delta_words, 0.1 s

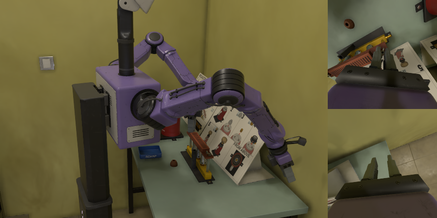R 487 682 1071, 44 90 2, 4 0 -100, 30. L 147 678 1476, 0 100 0, 41 0 91, 13. Base. Camera 814, 1 36 93, 100 -1 0

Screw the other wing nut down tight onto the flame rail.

R right 0 L away 1 tipaway 0 open 16 B500500500
